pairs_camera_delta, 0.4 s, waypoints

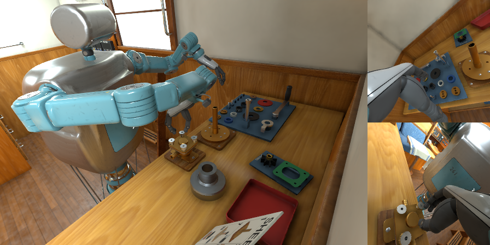R -16 29 742, 9 84 53, -100 7 7, 29, tips 15 24 124, 23 68 125, 7 68 124. L 137 -204 959, 9 84 53, -94 -9 31, 96, tips 15 12 123, 21 -106 124, 4 -106 125. Base. Camera 1397, -9 -84 -54

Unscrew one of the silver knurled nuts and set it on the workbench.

R: position x=+4 y=-13 z=+24 rotation rx=+4.9 ry=+41.8 rz=+26.1 grip=+5 thumb thumb_x=+0 thumb_y=-3 thumb_z=+0 index index_x=+0 index_y=+3 index_z=+0 middle middle_x=+0 middle_y=+3 middle_z=+0 | L: position x=+0 y=+0 z=+0 | base forward=+0 left=+0 turn_left=+0.0
